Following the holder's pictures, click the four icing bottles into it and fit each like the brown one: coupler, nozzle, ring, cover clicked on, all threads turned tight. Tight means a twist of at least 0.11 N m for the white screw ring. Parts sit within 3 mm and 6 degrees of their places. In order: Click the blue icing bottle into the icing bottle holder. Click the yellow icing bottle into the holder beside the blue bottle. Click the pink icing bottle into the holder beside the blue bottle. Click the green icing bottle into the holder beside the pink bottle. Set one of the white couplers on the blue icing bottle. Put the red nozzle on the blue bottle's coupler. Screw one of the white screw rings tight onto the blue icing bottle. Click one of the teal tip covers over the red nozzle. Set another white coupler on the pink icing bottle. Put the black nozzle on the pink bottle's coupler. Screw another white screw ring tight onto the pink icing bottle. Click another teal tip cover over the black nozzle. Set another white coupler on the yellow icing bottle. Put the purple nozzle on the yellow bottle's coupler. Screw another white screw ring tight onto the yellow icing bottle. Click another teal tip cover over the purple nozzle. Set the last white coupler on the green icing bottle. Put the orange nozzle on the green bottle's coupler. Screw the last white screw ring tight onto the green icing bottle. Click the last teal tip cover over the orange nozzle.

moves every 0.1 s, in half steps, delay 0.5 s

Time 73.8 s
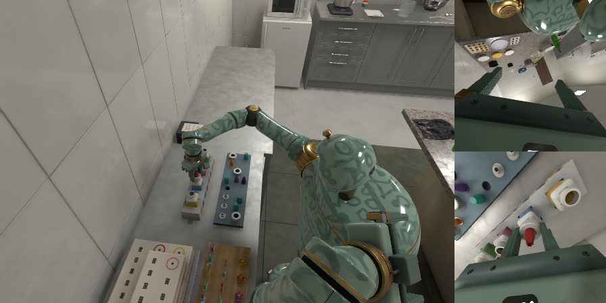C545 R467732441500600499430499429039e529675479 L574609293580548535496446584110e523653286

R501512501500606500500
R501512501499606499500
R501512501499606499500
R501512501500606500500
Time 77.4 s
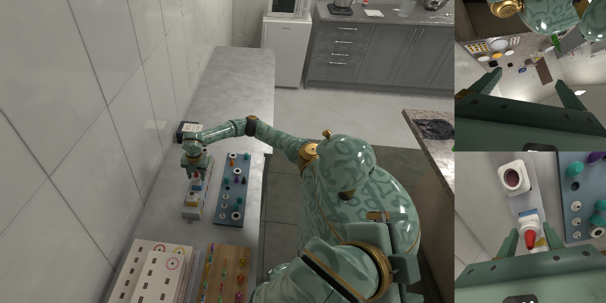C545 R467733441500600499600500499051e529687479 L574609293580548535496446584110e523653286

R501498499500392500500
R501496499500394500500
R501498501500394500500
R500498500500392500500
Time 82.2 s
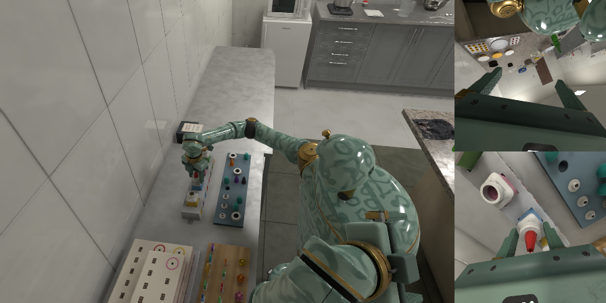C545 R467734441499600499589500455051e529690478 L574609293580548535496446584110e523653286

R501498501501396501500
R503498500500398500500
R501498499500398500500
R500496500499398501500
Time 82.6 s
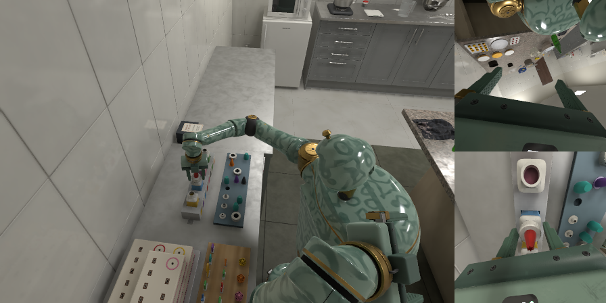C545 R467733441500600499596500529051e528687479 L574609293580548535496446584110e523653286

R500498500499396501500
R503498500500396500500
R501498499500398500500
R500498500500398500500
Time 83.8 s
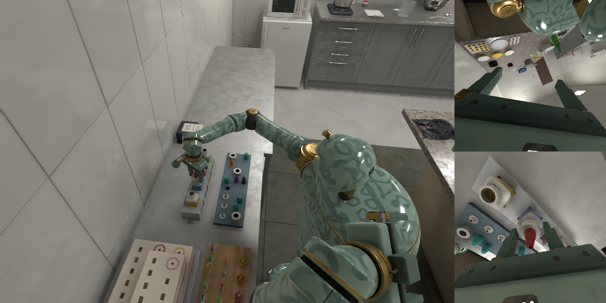C545 R467733441500600499414500550051e529679479 L574609293580548535496446584110e523653286

R503504500500502500500
R501506501500532500500
R500508500499564499500
R500508500500588500500
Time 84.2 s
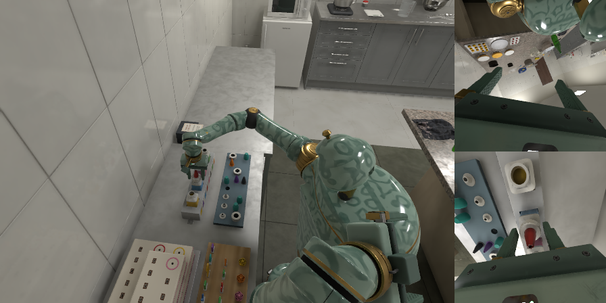C545 R467733441499600499400500507046e529678479 L574609293580548535496446584110e523653286

R501510501500600500500
R501510501499604499500
R501512501499606499500
R501512501500606500500
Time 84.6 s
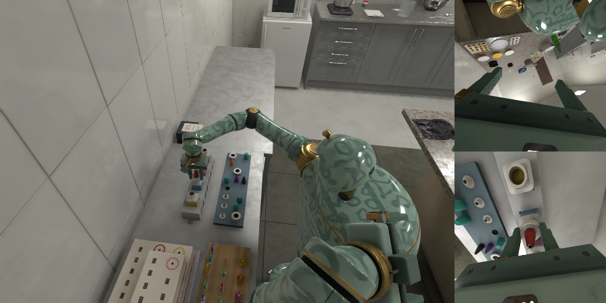C545 R467733441499600499402500519039e529678479 L574609293580548535496446584110e523653286

R500512500500606500500e500508500
R500512500499606499500
R501512501499606499500
R501512501499606499500
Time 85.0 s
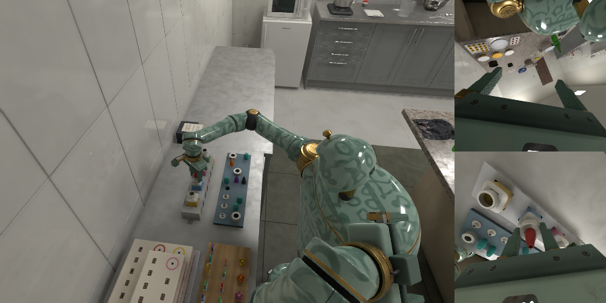C545 R467733441499600499439500579039e529680479 L575609293580548535496446584110e523653286

R501512501499606499500
R501512501499606499500
R501512501499606499500
R501512501499606499500
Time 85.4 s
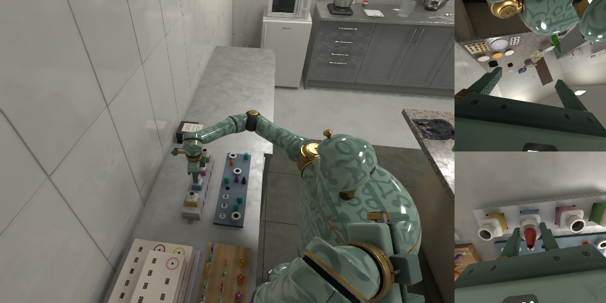C545 R467733441499600499522501598039e529682479 L575609293580548535496446584110e523653286

R501512501500606500500
R501512501500606500500
R501510501499606499500
R501510501499604499500
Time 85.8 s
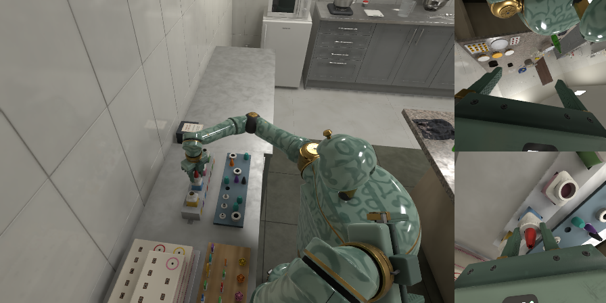C545 R467733441499600499584501554039e529685479 L575609293580548535496446584110e523653286

R501510501500598500500
R501508501500574500500
R501506501500544500500
R501506501500524500500
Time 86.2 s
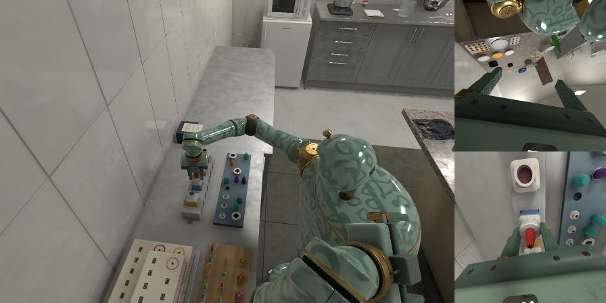C545 R467733441499600499599501490039e528687479 L575609293580548535496446584110e523653286

R501506501
hold
hold
R501506501500514500490
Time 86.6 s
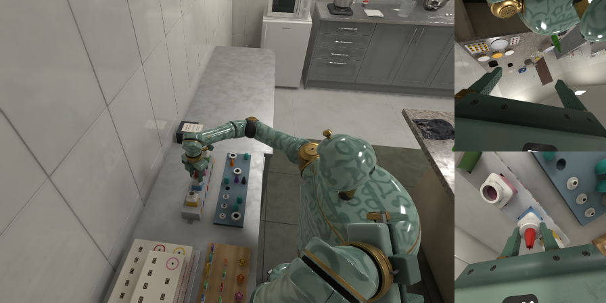C545 R467733441499600499577500436039e528690478 L574609293580548535496446584110e523653286

R501506501500524500500
R501506501500518500500
R501504501500508500500
hold
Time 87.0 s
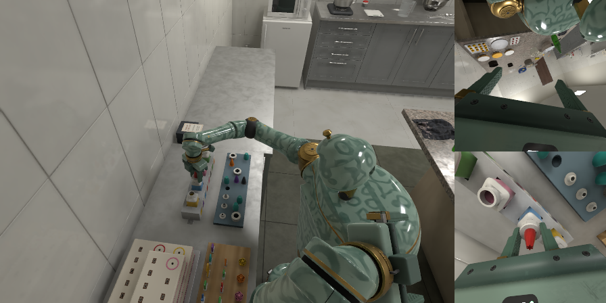C545 R467733441499600499573500431039e528690478 L574609293580548535496446584110e523653286

hold
hold
hold
R501504501500504500513
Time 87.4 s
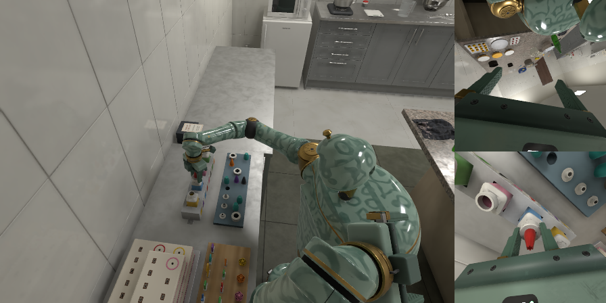C545 R467733441499600499566500425038e529691478 L574609293580548535496446584110e523653286

hold
R500502500
hold
R501488499
R500468500
R501440501
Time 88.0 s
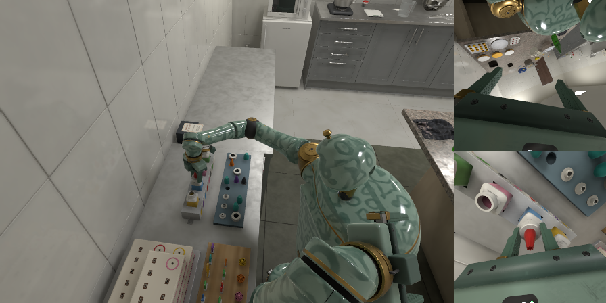C545 R467734441499600499565500424051e529691478 L574609293580548535496446584110e523653286

R503412500500498500500
R524416493501490499494
R555442482501480499500
R581484477500476500500
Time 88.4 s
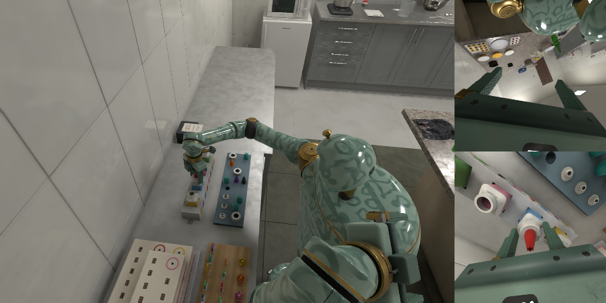C545 R467732441499600499564500423051e528690478 L574609293580548535496446584110e523653286

R592520474500474500500
R595546474499472499500
R592558474499472499500
R589562474499474499500
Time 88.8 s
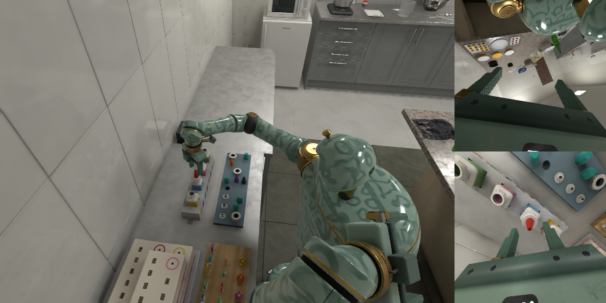C545 R471716440499600499568500427045e529682479 L574609293581548535496446584110e523653286

R586564474500474497500
R584568474500472497500
R579570475499472499500
R565560481499476499500
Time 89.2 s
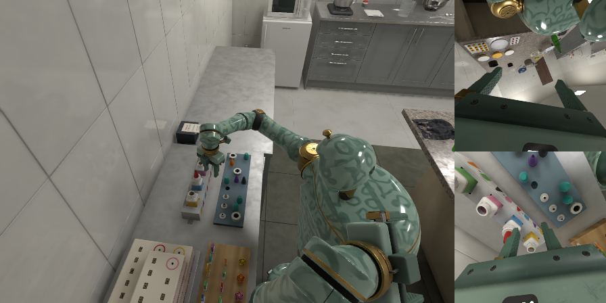C545 R490721435498600500581501442045e539686487 L574609293580548535496446584110e523653286

R547544488500478500500
R526526492500484500500
R510510496
hold
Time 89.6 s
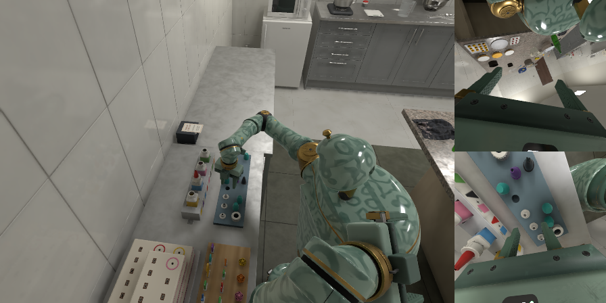C545 R508735429499600500591501459045e546691490 L574609293580548535496446584110e523653286

hold
hold
hold
hold
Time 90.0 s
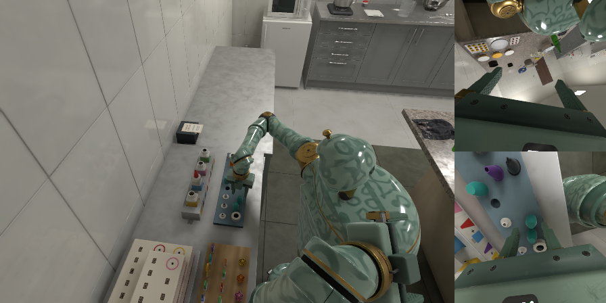C545 R516744427499600500596501472045e548693491 L574609293580548535496446584110e523653286

R500500500
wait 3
R501522499
R501546499
R501552501
R501542501
R500526500
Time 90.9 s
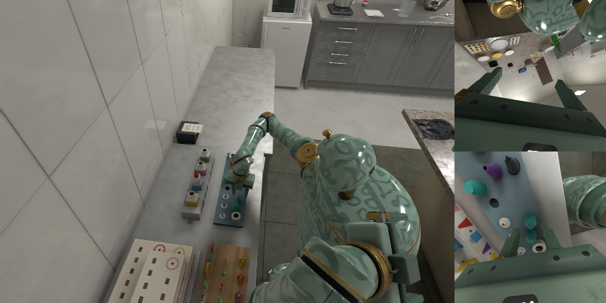C545 R516744427499600500596501472045e548693491 L574609293580548535496446584110e523653286

R500514500
hold
hold
R501498499500500500473
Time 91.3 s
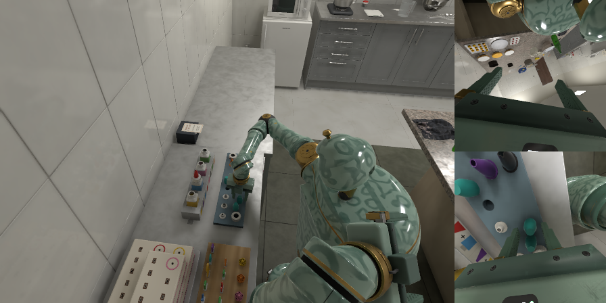C545 R516753427499600500596501472045e549696491 L574609293580548535496446584110e523653286

hold
hold
hold
R501496501
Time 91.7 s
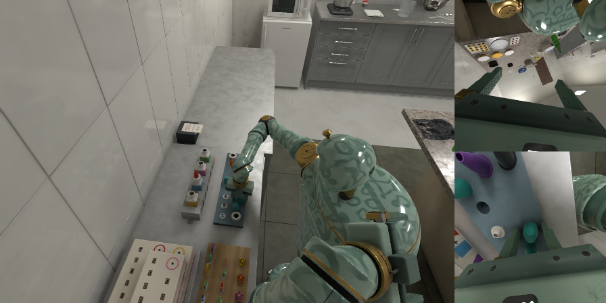C545 R516756427499600500596501472045e549697491 L574609293580548535496446584110e523653286

R500480500500498500500
R496460501500494500500
R486438506500488500500e493470501
R470420510500482500500
R456416512500480500500
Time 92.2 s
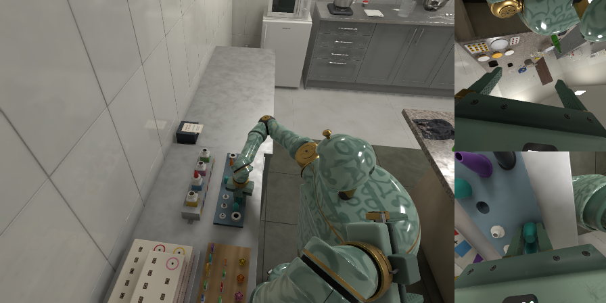C545 R516755427499600500596501472026e549697491 L574609293580548535496446584110e523653286

R446422517500480500500
R435430519500480500500
R431436521500480500500
R426442522500482500500
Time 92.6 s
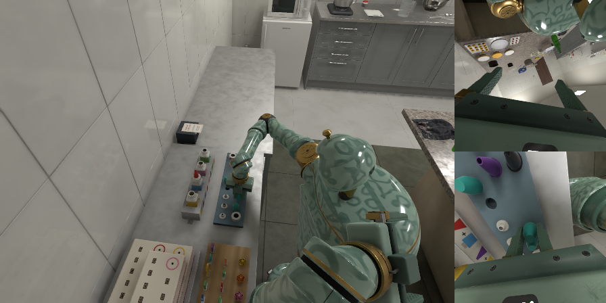C545 R514748427499600500597501477026e548693491 L574609293580548535496446584110e523653286

R422446523501480501500
R418454525501480501500
R416462526501480501500
R415472528501480501500
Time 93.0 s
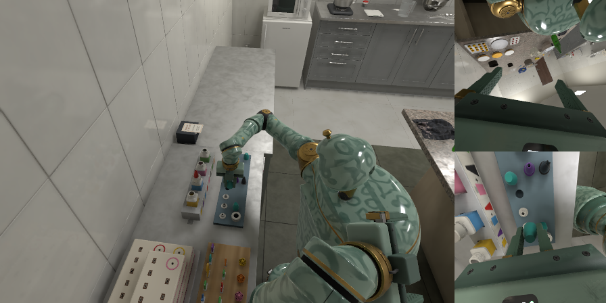C545 R501729431500600499600500494026e542687489 L574609293580548535496446584110e523653286

R418482525501482501500
R438498519501484501500
R462512512501486504500
R482512507501492504500
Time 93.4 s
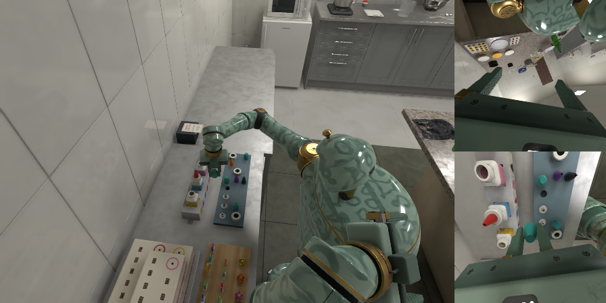C545 R486719436500600499600500507026e536683485 L574609293580548535496446584110e523653286

hold
hold
hold
hold
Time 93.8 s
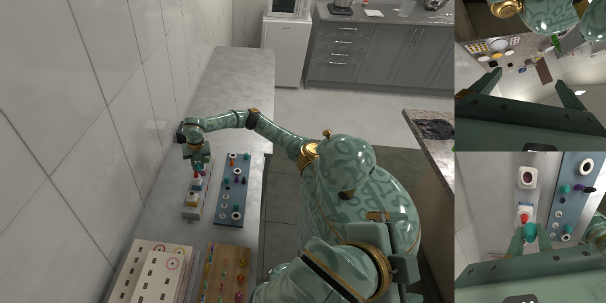C545 R469715441500600499598500522026e528679478 L574609293580548535496446584110e523653286

hold
R501510499
R501524499500498500500
R501538499
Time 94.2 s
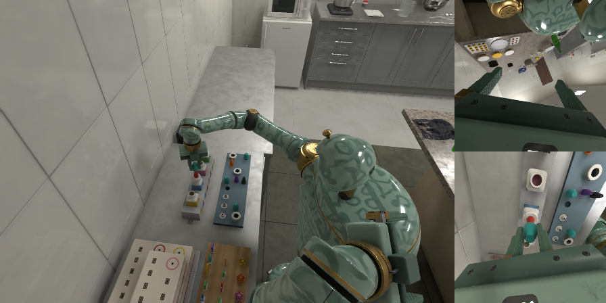C545 R467717441499600499597501524026e527679478 L574609293580548535496446584110e523653286

R501542501500500500500
R501534501
R500522500
R501524499
R501530499
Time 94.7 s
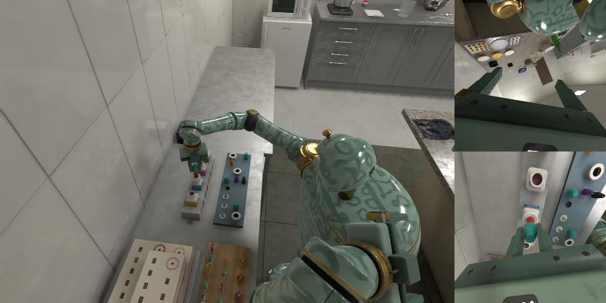C545 R467720441499600499597501524026e528682478 L574609293580548535496446584110e523653286

R503530500
R500530500
hold
hold
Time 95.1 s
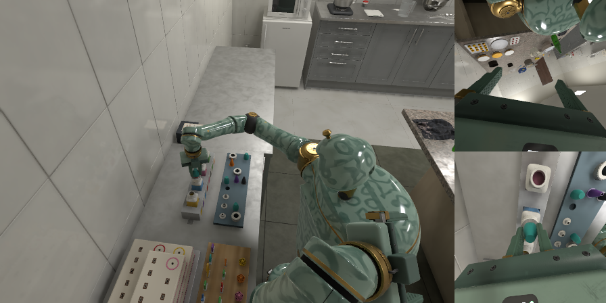C545 R467727441499600499597501524026e528685478 L574609293580548535496446584110e523653286

R501520501
R501510501
R501500501
R503494500
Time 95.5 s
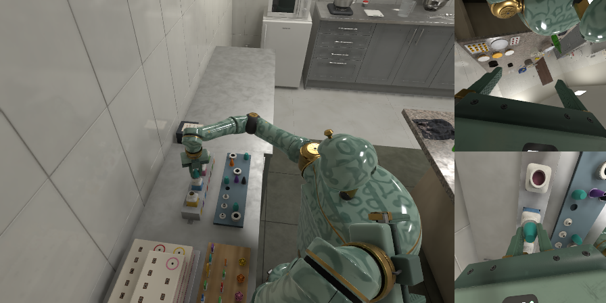C545 R467727441498600499597502524026e528685478 L575609293580548535496446584110e523653286

R501492499
hold
hold
hold
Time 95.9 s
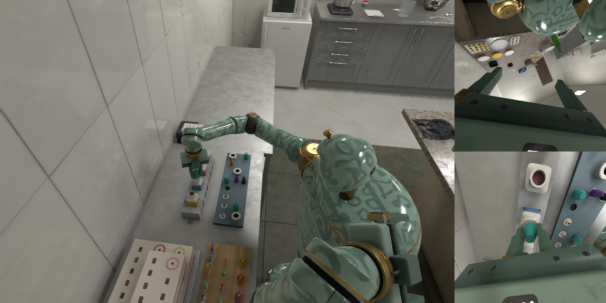C545 R467727441499600499597501524026e528685478 L574609293580548535496446584110e523653286

hold
R503492500500500500515
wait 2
R500500500
R500490500
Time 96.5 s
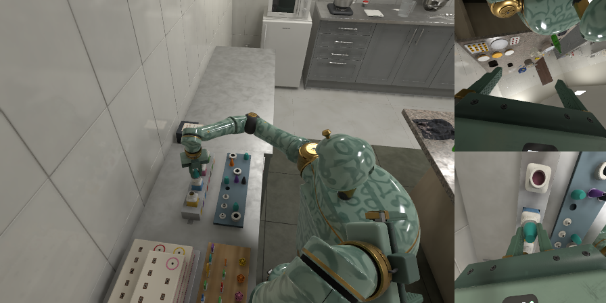C545 R467727441499600499597501524026e528685479 L574609293580548535496446584110e523653286

R501470501
R503444500
R504418499500498500500
R524438493500490500488
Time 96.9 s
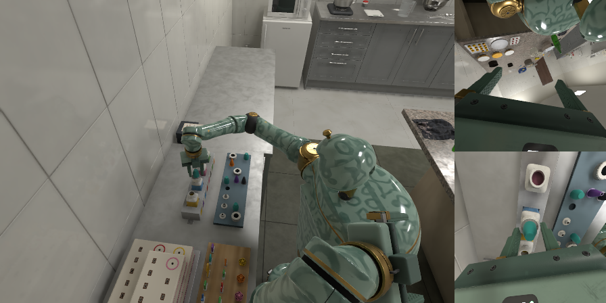C545 R468726441499600499597501524041e528684479 L575609293580548535496446584110e523653286

R558494485500480500500
R579540481500474500500
R582560481500472500500
R577568481499472499500
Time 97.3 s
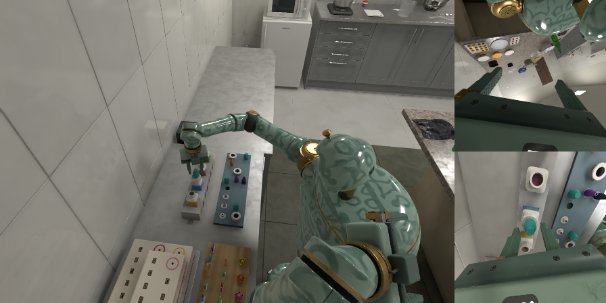C545 R468718441499600499597501524041e528678478 L574609293580548535496446584110e523653286

R574574481500470497500
R568576484500470497500
R561580485499470499500
R548570489500474500500
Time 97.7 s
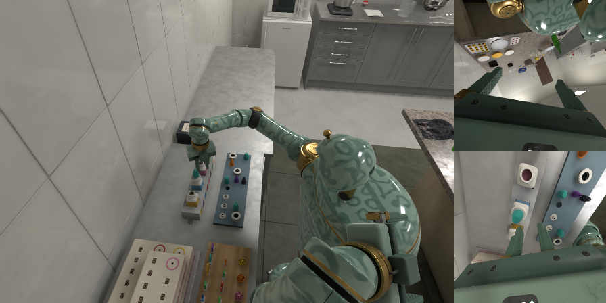C545 R480718438499600499592501539029e535681484 L574609293580548535496446584110e523653286

R530550493500478500500
R516530496500484500500
R507514499499492499500
hold
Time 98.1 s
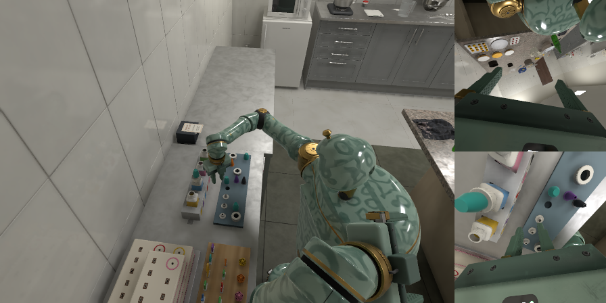C545 R493732435500600500583500556029e541686488 L574609293580548535496446584110e523653286

R500498500
hold
R500510500
R500534500
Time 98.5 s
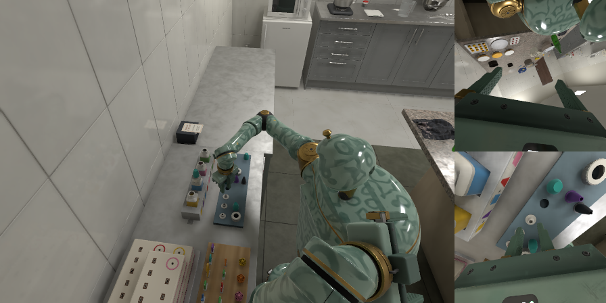C545 R500744433500600500572500569029e545689490 L574609293580548535496446584110e523653286

R500548500501500501500
R500548500
R500536500
R503520500
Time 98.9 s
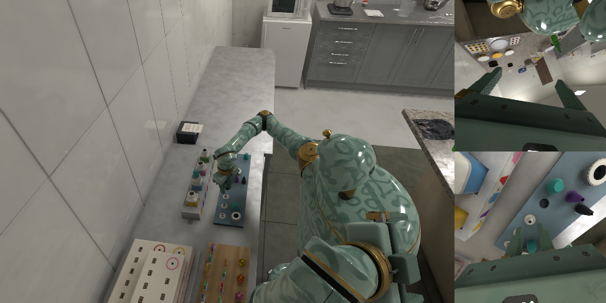C545 R500744433500600499572500569029e545690490 L574609293580548535496446584110e523653286

hold
hold
R500500500
R500500500500500500480
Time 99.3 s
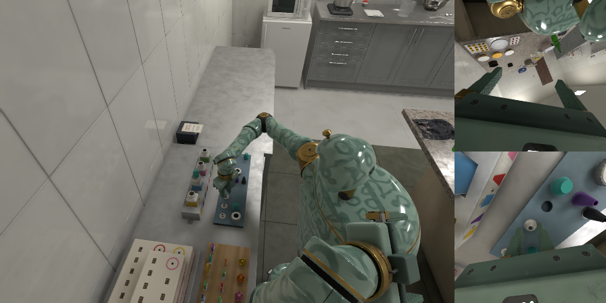C545 R500754433500600500572500569029e545693489 L574609293580548535496446584110e523653286

hold
hold
hold
R500488500
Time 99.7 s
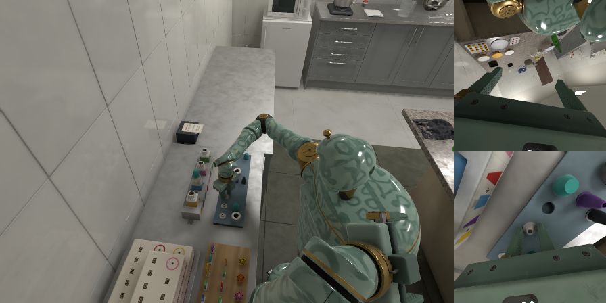C545 R500755433499600500572500569029e545693489 L574609293580548535496446584110e523653286

R500472500500498500500
R494450506500492500500
R483430520500484500500
R470424532500478500500
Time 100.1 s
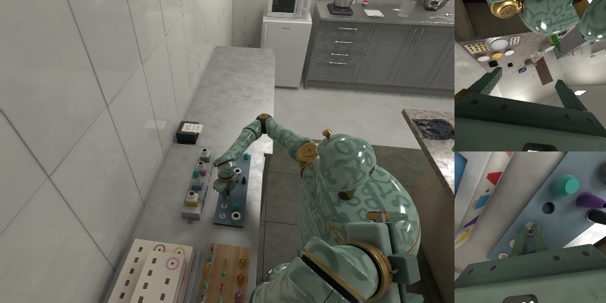C545 R500755433500600500572500569014e545693489 L574609293580548535496446584110e523653286

R460428542500476500500
R453436549500476500500
R447442555500476500500
R444450558500476500500
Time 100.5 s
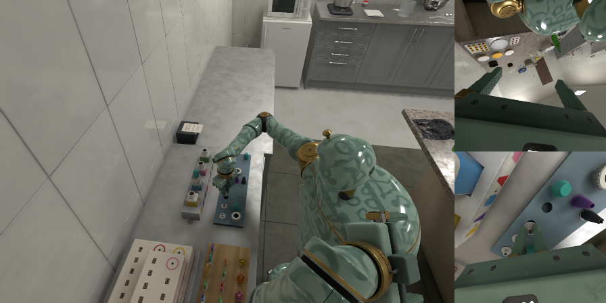C545 R498745435499600500568501574014e545690490 L574609293580548535496446584110e523653286

R443456559501476501500
R440464562501476501500
R437474562501476501500
R447490552501478501500
